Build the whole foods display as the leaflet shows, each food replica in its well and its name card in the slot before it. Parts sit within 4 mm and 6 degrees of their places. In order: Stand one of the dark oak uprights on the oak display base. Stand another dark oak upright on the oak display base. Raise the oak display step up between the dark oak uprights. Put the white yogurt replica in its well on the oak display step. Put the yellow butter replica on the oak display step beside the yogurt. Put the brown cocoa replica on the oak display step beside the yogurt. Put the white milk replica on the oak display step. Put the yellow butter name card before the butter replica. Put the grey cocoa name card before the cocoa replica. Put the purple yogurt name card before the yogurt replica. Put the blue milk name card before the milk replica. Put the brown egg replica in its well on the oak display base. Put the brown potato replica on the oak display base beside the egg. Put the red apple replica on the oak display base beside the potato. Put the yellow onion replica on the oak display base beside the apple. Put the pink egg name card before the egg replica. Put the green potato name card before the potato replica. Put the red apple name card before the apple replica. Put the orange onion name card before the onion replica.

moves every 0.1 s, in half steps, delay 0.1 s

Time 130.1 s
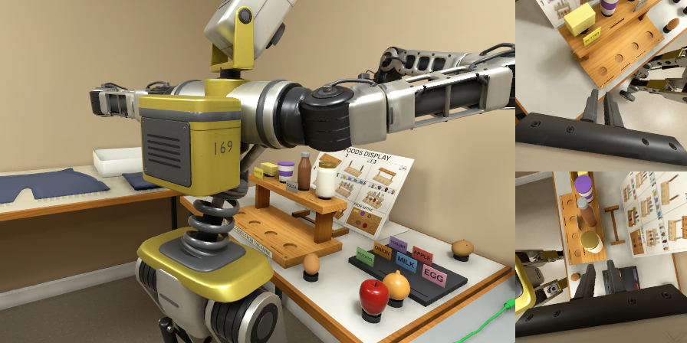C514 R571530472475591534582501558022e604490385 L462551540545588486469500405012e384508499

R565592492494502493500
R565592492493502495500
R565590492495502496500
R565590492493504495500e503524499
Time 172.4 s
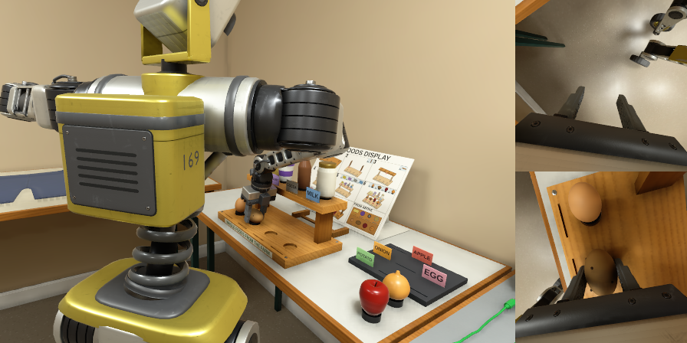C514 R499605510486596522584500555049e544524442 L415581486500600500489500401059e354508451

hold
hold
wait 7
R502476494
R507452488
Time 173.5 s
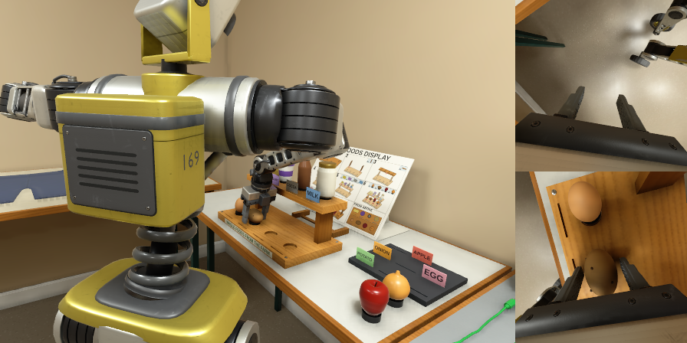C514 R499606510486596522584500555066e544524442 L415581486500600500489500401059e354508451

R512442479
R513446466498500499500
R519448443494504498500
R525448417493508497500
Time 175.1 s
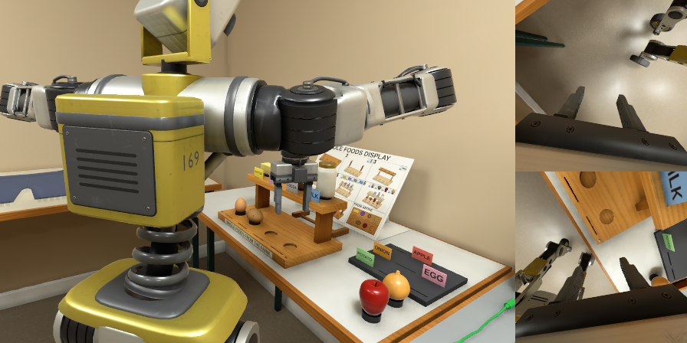C514 R526572443501600498596500528066e585496408 L415581486500600500489500401059e354508451

R578518412482514496500
R580524417484514498500
R581528419484514498500
R581530421484514498500
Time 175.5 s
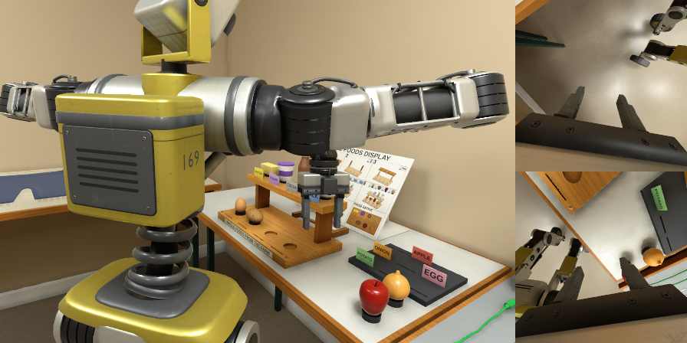C514 R542576424502599487599501517066e593500386 L415581486500600500489500401059e354508451

R580538423484514496500e501544389
R576544428486512497500e491538398
R561550440492508499500e488526423
R543552454496504499500e489512449
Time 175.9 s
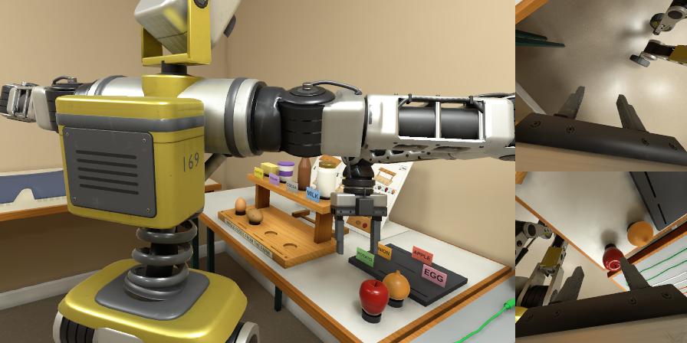C514 R559583408501597476600501507066e593509362 L415582486500600500489500401059e354509451

R524536475
hold
hold
hold
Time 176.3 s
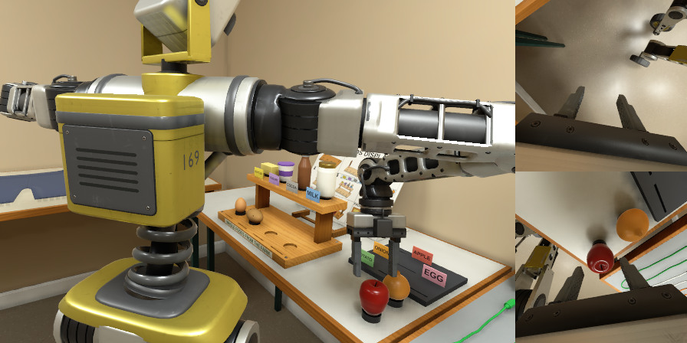C514 R565591402501597475600500505066e592511355 L415581486500600500489500401059e354508451

R500500500
R500500500500500500520
hold
hold
hold
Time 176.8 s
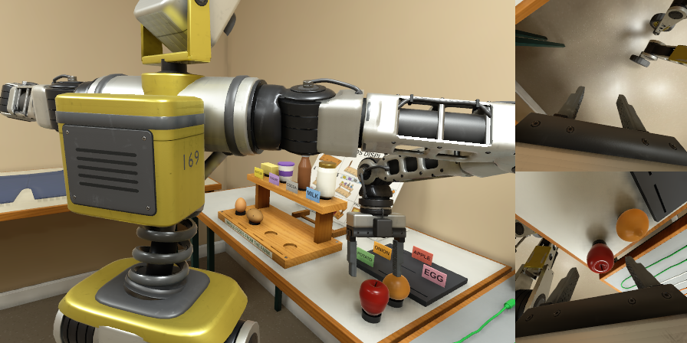C514 R565591402501597475600500505086e592511355 L415581486500600500489500401059e354508451

R499504497
R499528491
R498554482
R499564480
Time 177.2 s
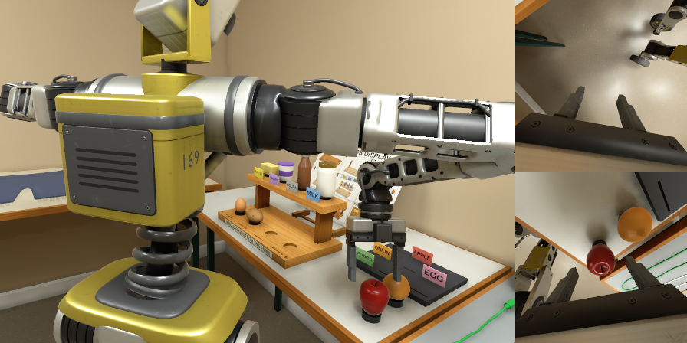C514 R565595401501597474600500505086e592511355 L415581486500600500489500401059e354508451

R500556483
R499532491
hold
R500500500
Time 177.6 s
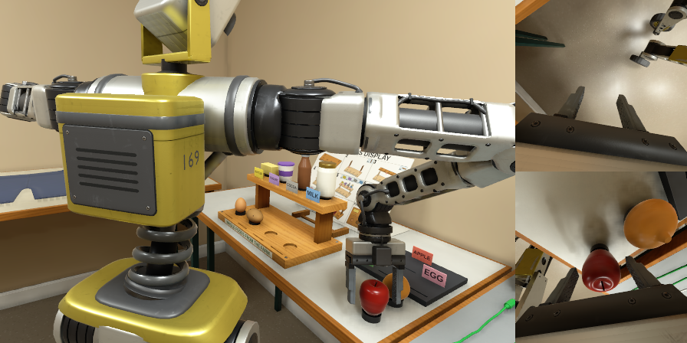C514 R565604398501597474600500505086e593511359 L415581486500600500489500401059e354508451

hold
R500500500500500500468
hold
hold
hold
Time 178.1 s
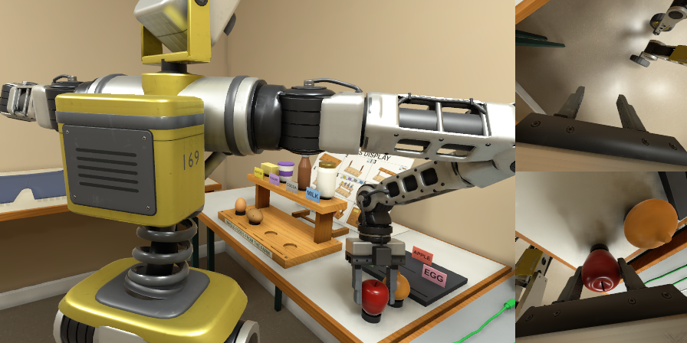C514 R565604398501597474600500505059e593511359 L415581486500600500489500401059e354508451

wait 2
R495478509
R489456519500498500500
R474454546501490498500e504496540
R460466568498480499500e511498590
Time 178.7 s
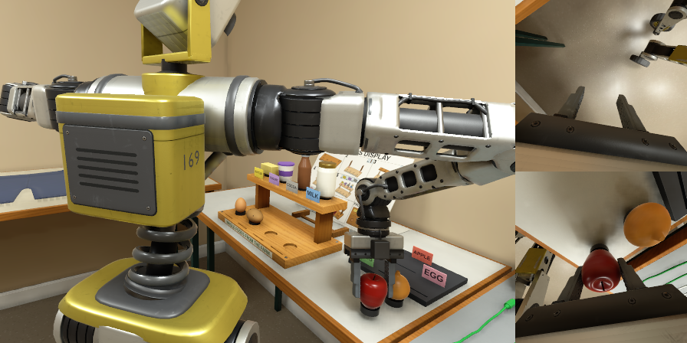C514 R564600400501597475600500506059e593511358 L415581486500600500489500401059e354508451

R453478581498470499500e508498616
R455486581500464500500
R454490577500464500500
R454492577500464500500
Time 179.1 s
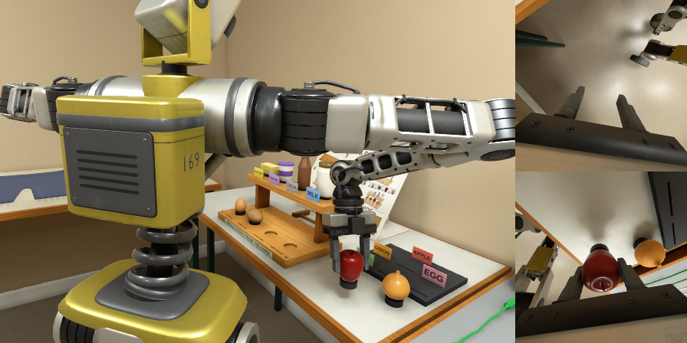C514 R555594415507597475597499525059e594510380 L415581486500600500489500401059e354509451

R455492579501462503500
R455494579501462503500
R455494579500462500500
R453494579500464500500
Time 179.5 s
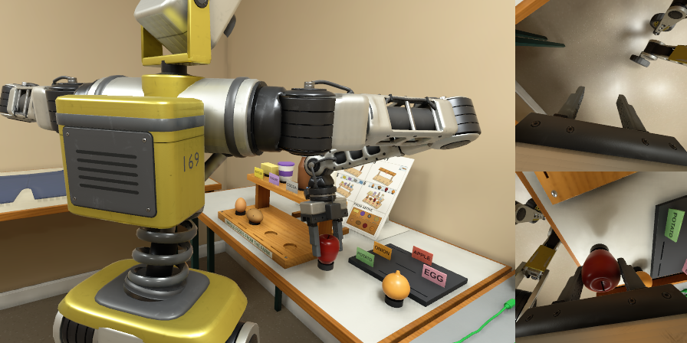C514 R545593432513597478586500551059e589510402 L415581486500600500489500401059e354509451

R453494579502464501500
R456494578502462501500
R455492579500462500500
R453494581500464500500
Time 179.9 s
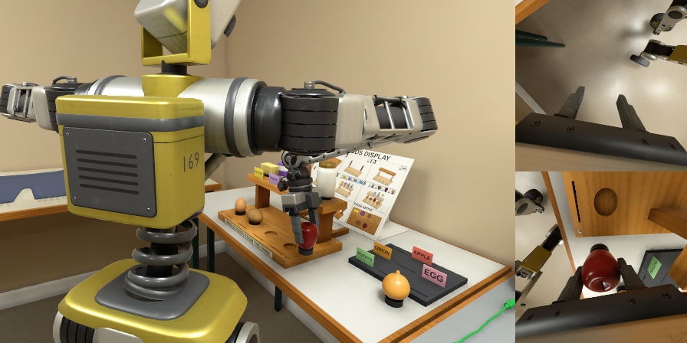C514 R535592448519597482569500572059e579510419 L415581486500600500489500401059e354509451

R453494581502464501500e442496557
R455496579502462501500e440498552
R455496579502462501500e437502549
R453500579500464500500e434506546
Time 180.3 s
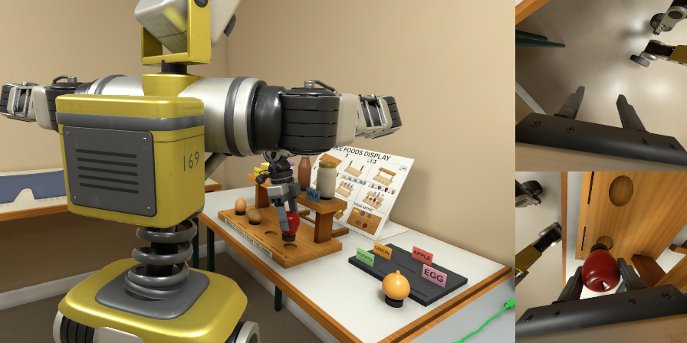C514 R525591465523597488547500588059e566510432 L415581486500600500489500401059e354508451

R453502581500466500500
R453508579502470501500
R462520563502482501500
R473532543
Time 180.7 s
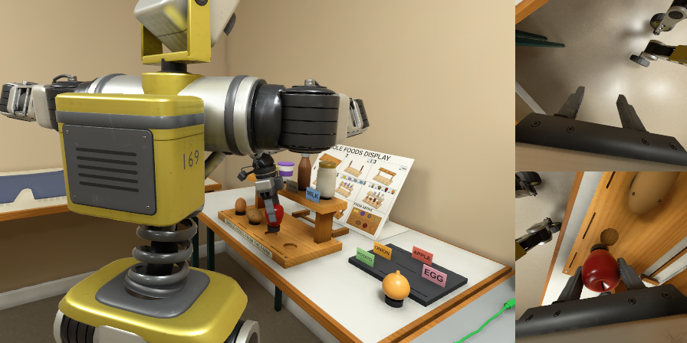C514 R515591482525597493524501597059e551512441 L415581486500600500489500401059e354508451

R487524523
hold
hold
hold
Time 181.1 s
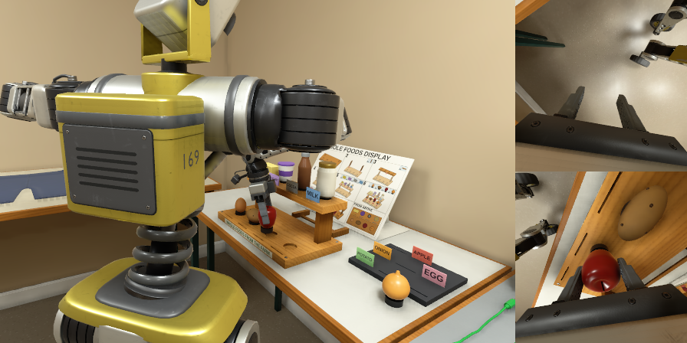C514 R511596488525597494521500598059e544516443 L415581486500600500489500401059e354508451

R515500499
R525500496498500499500
R520504497
R507508498
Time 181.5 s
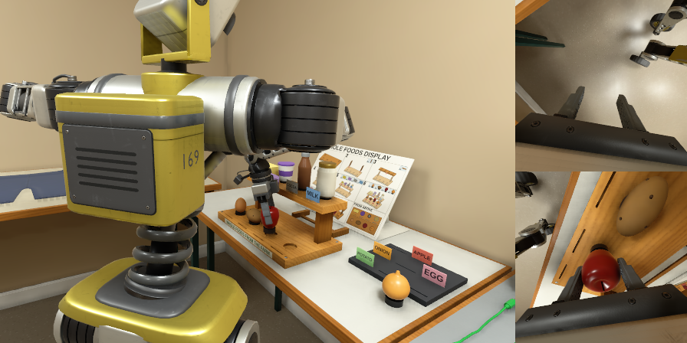C514 R514596488525597494521501598059e546516443 L415581486500600500489500401059e354508451

R501512498
R500512500
R500510500
R500510500
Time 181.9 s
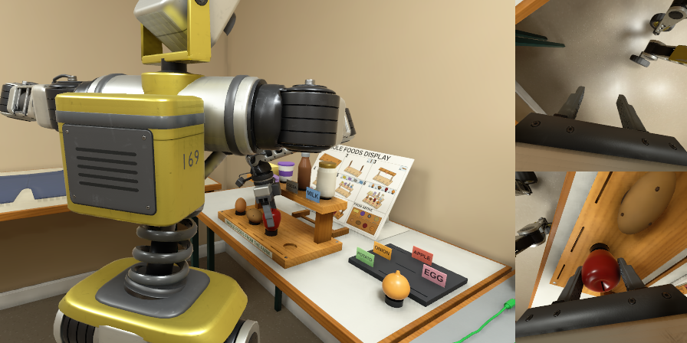C514 R515598488525597494521501598059e546517443 L415581486500600500489500401059e354508451

hold
R500502500
hold
hold
R500500500500500500518
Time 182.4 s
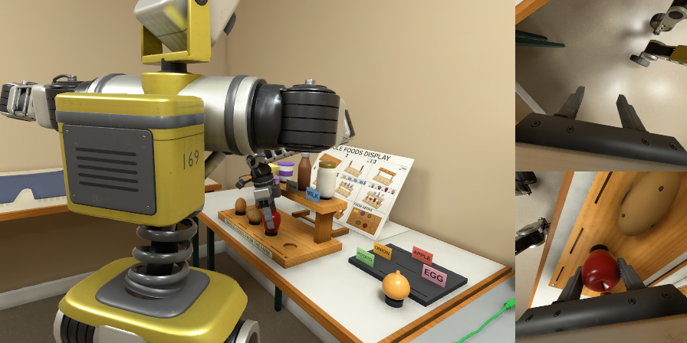C514 R515600488525597494521501598059e546518443 L415581486500600500489500401059e354508451

hold
hold
hold
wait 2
R494478500500500500509
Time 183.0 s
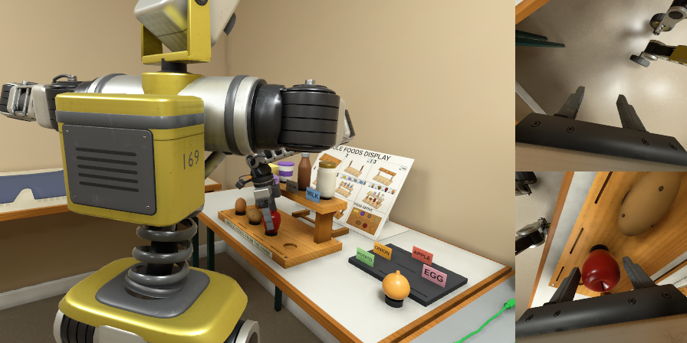C514 R515600488525597494521501598077e546518443 L415581486500600500489500401059e354508451

R489454502
R485440505
R486438503
R489424502
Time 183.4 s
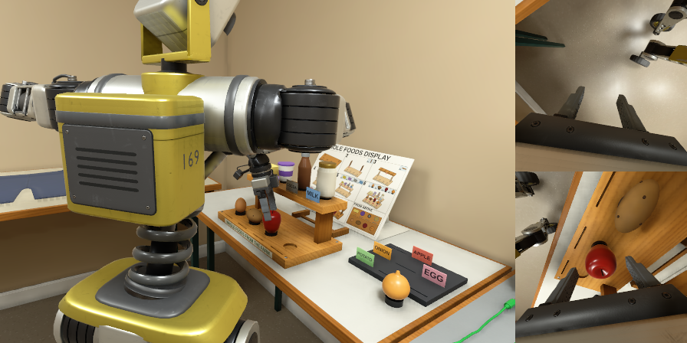C514 R513590488525597494521501598086e546513443 L415581486500600500489500401059e354508451

R496408500
R502398494
R513400483
R534418459
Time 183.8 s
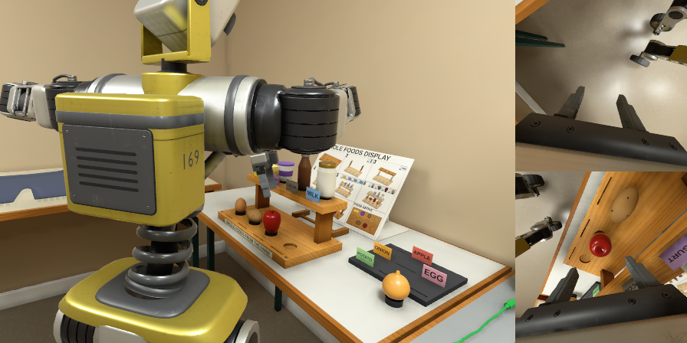C514 R512571487525597494521501598086e548503442 L415581486500600500489500401059e354508451

R555442437
R569464425500500500500
R571480420
R571492418e578486429
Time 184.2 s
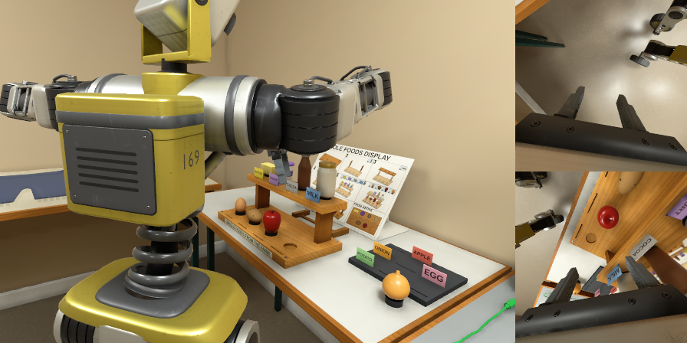C514 R524559474525597495521500598086e562495433 L415581486500600500489500401059e354508451

R573498419e574492423
R574500417e570498415
R574504417e566504409
R573508419
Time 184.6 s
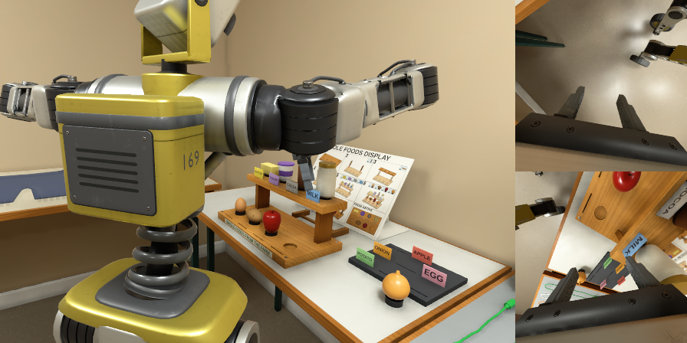C514 R539558457525597495521500598086e579493417 L415581486500600500489500401059e354508451

R571512418
R571520418
R571526420
R569534423
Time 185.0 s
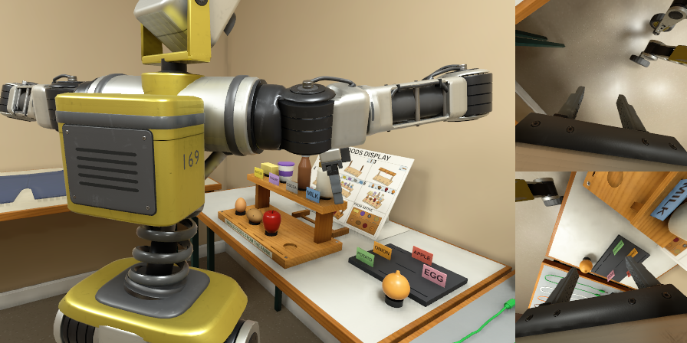C514 R555561440525597494521500598086e590497395 L415581486500600500489500401059e354508451

R566544426
R563556430501500498500
R559564434
R555572439
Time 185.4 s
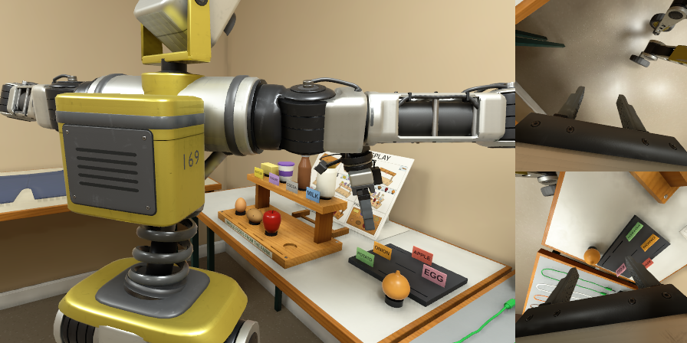C514 R569572424526597495521500598086e594505371 L415581486500600500489500401059e354508451

R550576446
R541576460
R529568474
R516542487
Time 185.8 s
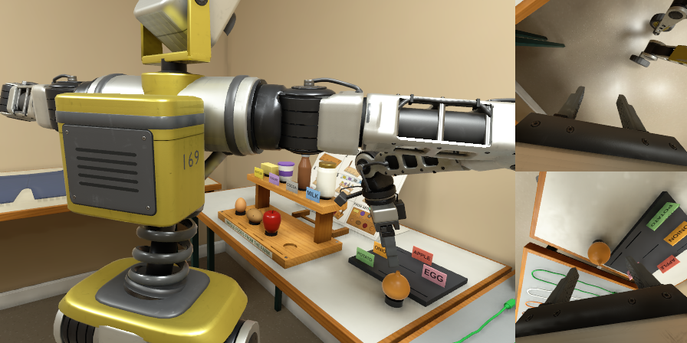C514 R578588414526596495521500598086e592510356 L415581486500600500489500401059e354508451

hold
hold
hold
hold
R504524500
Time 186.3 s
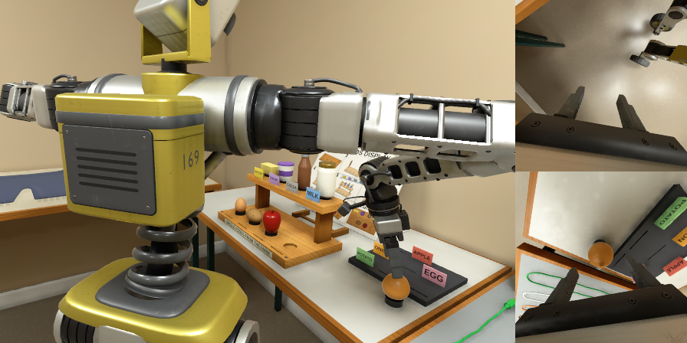C514 R580591413526596495521500598086e592510355 L415581486500600500489500401059e354508451

R509550499499500502500
R513562499
R514558497
R512548496
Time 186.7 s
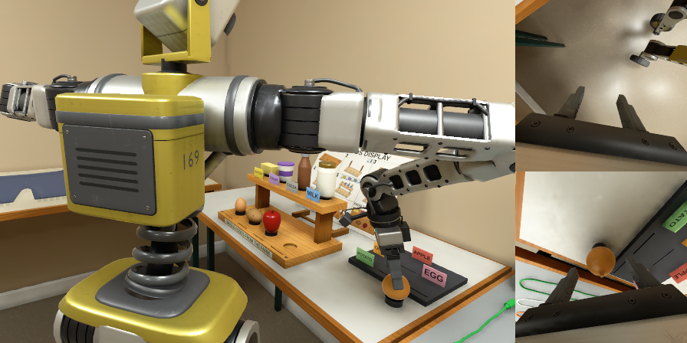C514 R581599413525597494521500598086e593511359 L415581486500600500489500401059e354508451

R510540497
R506522500
R503508499
hold
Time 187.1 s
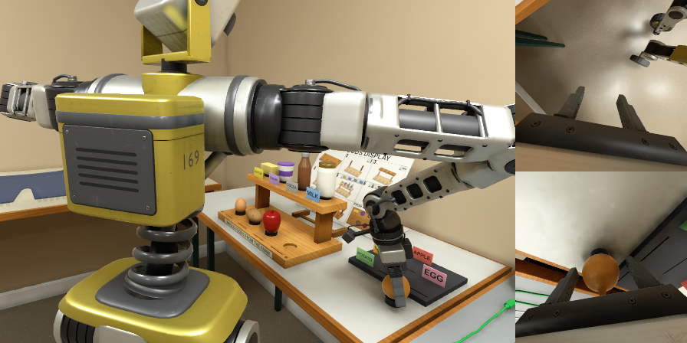C514 R583608412525597494521500598086e593512362 L415581486500600500489500401059e354508451

hold
R500500500500500500468
hold
hold
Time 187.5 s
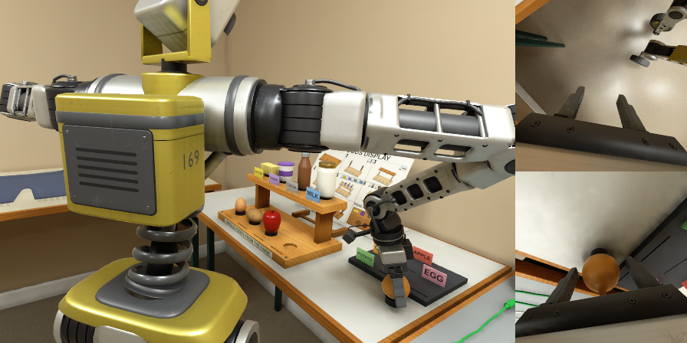C514 R583608412525597494521500598071e593512362 L415581486500600500489500401059e354508451

hold
hold
R500500500500500500494
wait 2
R492476504
R480452508
R452448519
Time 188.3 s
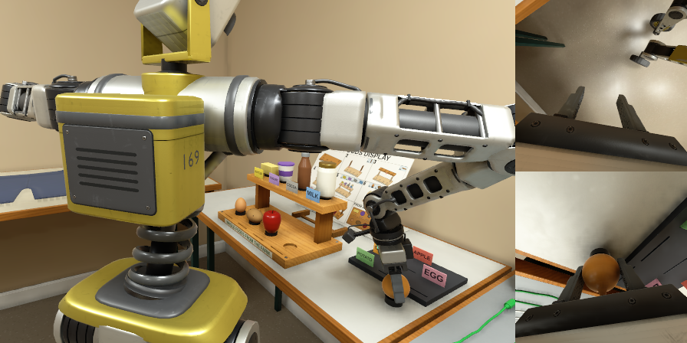C514 R583606412525597494521500598058e593512362 L415581486500600500489500401059e354508451

R424458527
R406468535
R401476538
R400482544
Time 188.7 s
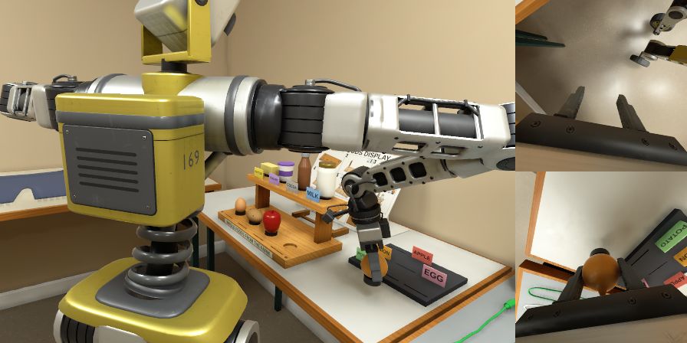C514 R569597418525597495521500598058e594512369 L415581486500600500489500401059e354508451

R405486550
R409488560
R416490569
R427492580
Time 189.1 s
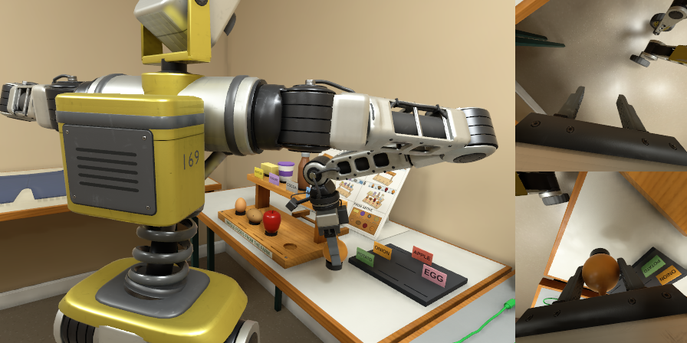C514 R548594428525597494521500598058e591515395 L415581486500600500489500401059e354508451

R437494588
R446498593
R453502598
R459506598
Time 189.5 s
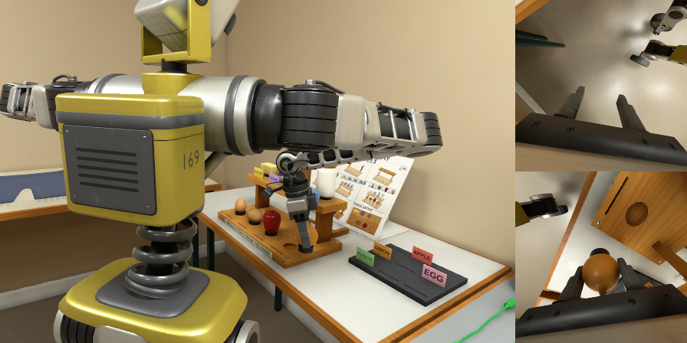C514 R534593446525597494521501598058e580517416 L415581486500600500489500401059e354508451

R461514592
R471528570
R481536544
R492528521
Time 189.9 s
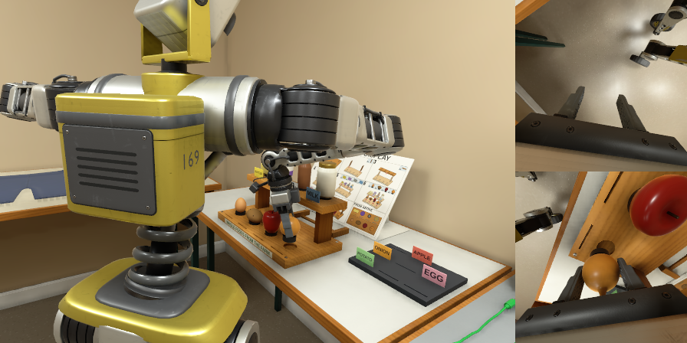C514 R526596465525597494521501598058e568520429 L415581486500600500489500401059e354508451

hold
hold
hold
hold
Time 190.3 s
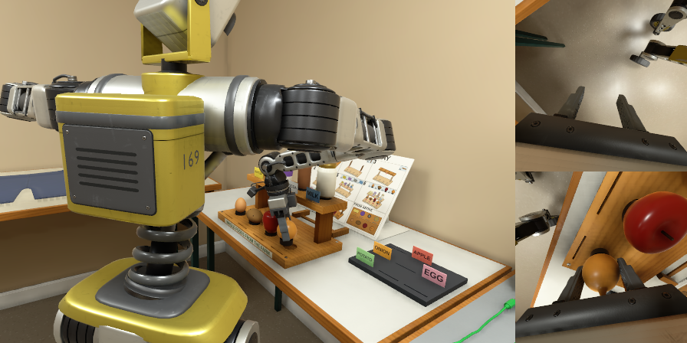C514 R525599467525597494521500598058e566522430 L415581486500600500489500401059e354508451

R511500498497500501500
R521502495497500503500
R517506496
R505510498
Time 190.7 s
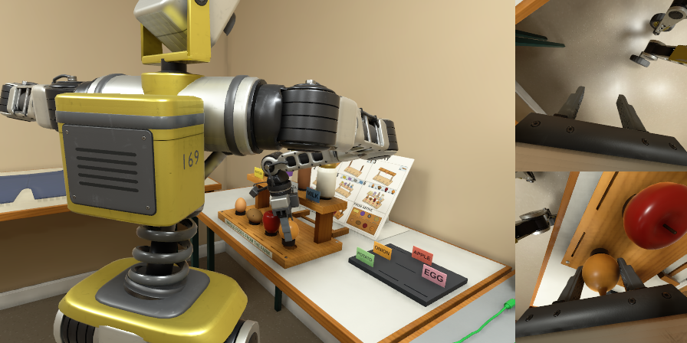C514 R527600467524597493521502598058e568522429 L415581486500600500489500401059e354508451

R501510498
R500510500
R500510500
R500510500
